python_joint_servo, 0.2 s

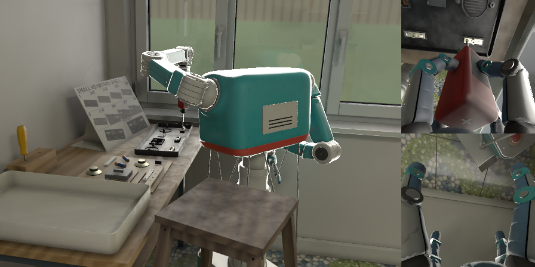R joints -31 6 -16 133 0 -98 0, 152 -253 553, -2 2 -100, 99 13 -2, 126, tips 0 -73 123, 72 0 123, 0 72 123, -72 0 123. L joints 104 24 -73 69 -81 94 75, 509 3 916, 1 -1 -100, 99 14 1, 35, tips 0 23 122, 25 0 122, 0 -25 122, -23 0 122. Torso joints 312. Base. Camera -1031 1072 1291, 76 -58 -29, -60 -80 3
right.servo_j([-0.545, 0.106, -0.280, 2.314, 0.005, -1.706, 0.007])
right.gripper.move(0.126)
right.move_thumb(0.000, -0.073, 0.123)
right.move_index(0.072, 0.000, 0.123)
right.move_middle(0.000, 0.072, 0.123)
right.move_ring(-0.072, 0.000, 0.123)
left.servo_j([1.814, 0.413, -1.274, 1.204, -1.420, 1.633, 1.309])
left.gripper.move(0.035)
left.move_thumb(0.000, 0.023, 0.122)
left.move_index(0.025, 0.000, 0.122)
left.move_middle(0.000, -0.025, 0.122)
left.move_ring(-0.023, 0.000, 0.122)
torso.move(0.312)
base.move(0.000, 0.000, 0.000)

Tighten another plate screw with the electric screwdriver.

right.servo_j([-0.544, 0.106, -0.280, 2.313, 0.005, -1.706, 0.007])
left.servo_j([1.808, 0.409, -1.278, 1.203, -1.424, 1.626, 1.309])
left.gripper.move(0.020)
left.move_thumb(0.000, -0.012, 0.095)
left.move_index(-0.021, 0.000, 0.083)
left.move_middle(-0.002, 0.022, 0.082)
left.move_ring(0.021, 0.000, 0.083)
